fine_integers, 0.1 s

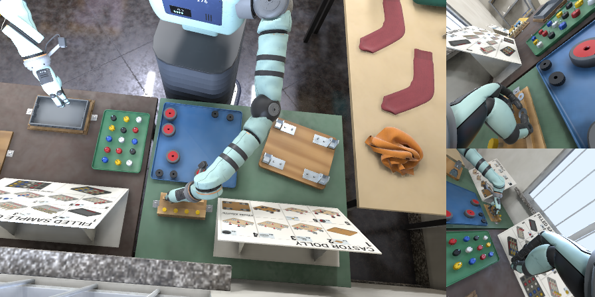R 470 -300 218, 14 10 -98, 81 57 17, 0, tips 12 34 104, 18 42 105, 4 41 105. L 640 81 18, 0 0 -100, -43 90 0, 5, tips 15 -26 90, 15 -51 91, 6 -36 55. Base. Camera 794 206 1065, -33 -2 -94, -22 97 6
47017,-29991,21830,14074,27070,2378,0,1245,3383,10440,1780,4181,10541,354,4102,10489,64022,8124,1766,7003,-30623,-5,511,1514,-2586,9028,1520,-5084,9109,553,-3631,5526,0,0,0

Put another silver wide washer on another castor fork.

46987,-29980,21856,14070,27065,2377,0,1277,3768,10320,1748,3918,10479,357,4042,10465,62637,9428,4338,5859,-30855,-20,0,1580,-3268,8758,1667,-4472,8851,552,-3630,5420,6,-3,-5
